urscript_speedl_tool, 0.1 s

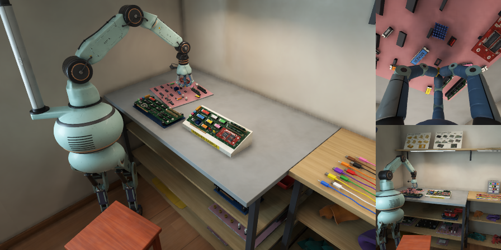R -63 757 1577, 0 100 0, 86 0 50, 5, tips 0 -10 132, 10 5 133, -9 5 133. Base. Camera 805, -3 55 83, 100 6 0

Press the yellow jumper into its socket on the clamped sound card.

speedl(in_tool([-0.059, -0.100, -0.118, -0.01, 0.00, -0.09]), a=5)
rq_move(255)
set_thumb([0.000, 0.000, 0.000])
set_index([0.000, 0.000, 0.000])
set_middle([0.000, 0.000, 0.000])
set_base([0.000, 0.000, 0.00])
